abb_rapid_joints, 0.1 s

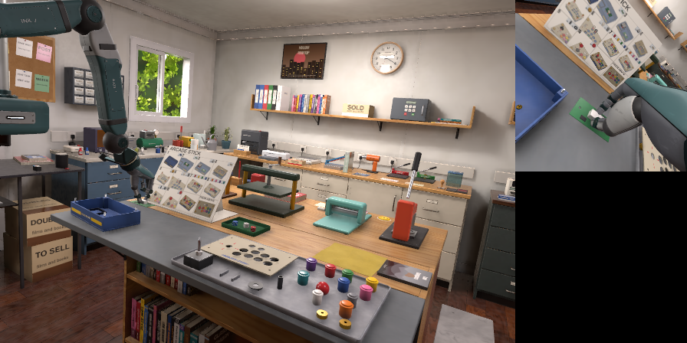R joints -82 61 109 -27 0, 115 525 124, 0 0 -100, 13 99 0, 0, tips 15 40 123, 16 63 125, 7 45 63. Torso joints 860. Base. Camera 988 -324 452, -45 88 -16, 88 46 9
MoveAbsJ [-82.4,61.1,108.8,-26.8,0.2], vmax, fine, tool0;
g_MoveTo 0.0;
Set_thumb [15.2,39.6,123.5];
Set_index [15.7,62.7,125.1];
Set_middle [6.5,44.8,62.8];
Set_torso [860.4];
Set_base [0.0,0.0,0.0];

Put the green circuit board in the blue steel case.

MoveAbsJ [-82.3,61.1,108.7,-26.7,0.2], vmax, fine, tool0;
Set_thumb [17.2,56.1,116.6];
Set_index [18.5,44.7,119.0];
Set_middle [6.5,44.8,62.7];
Set_base [-56.0,0.6,-1.2];
